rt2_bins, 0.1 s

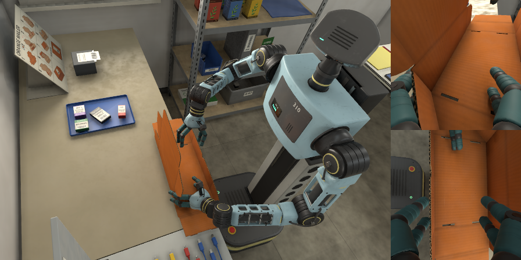R 385 -144 849, 21 38 -90, 97 2 23, 78, tips 18 -49 131, 19 46 132, -19 47 132, -19 -51 131. L 457 38 786, 37 -79 -49, -93 -37 -10, 105, tips 19 60 131, 19 -61 131, -19 -61 131, -19 61 131. Base. Camera 677 474 1794, -28 -56 -78, -95 29 13

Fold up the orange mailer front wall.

0 131 112 127 137 131 129 9 128 121 127 128 133 128 128 132 128 128 124 128 128 128 128 128 128 128 50 128 128 128 128 128 128 128 128 128 128 127 129 128 128 128
